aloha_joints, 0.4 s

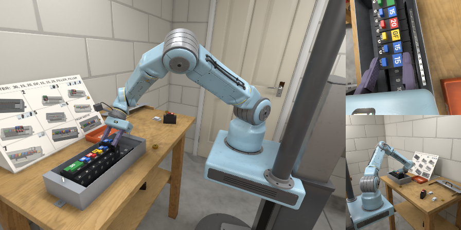R joints -54 56 -50 103 73 93 18, 544 333 991, 1 74 -67, 100 -1 0, 43. Torso joints 595. Camera 104 747 1325, 35 -86 -37, -91 -40 6
[-0.939, 0.981, -0.870, 1.795, 1.271, 1.626, 0.315, 0.60, 0.595]

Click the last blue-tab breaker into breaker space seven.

[-0.932, 1.010, -0.856, 1.796, 1.298, 1.624, 0.290, 0.47, 0.595]
